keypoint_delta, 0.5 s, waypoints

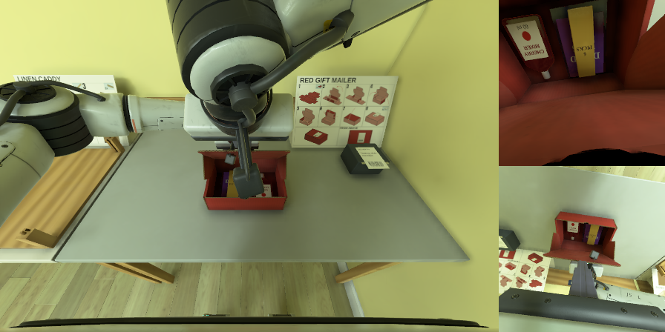R -12 236 271, 0 82 57, -100 0 1, 0. L -36 448 456, 0 91 42, -100 0 0, 70. Base. Head 0 48. Camera 527, 0 74 67, 100 0 0

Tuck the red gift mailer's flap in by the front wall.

R500519506500499501500499500 L500500499500500500500500500 B500500500 E500500
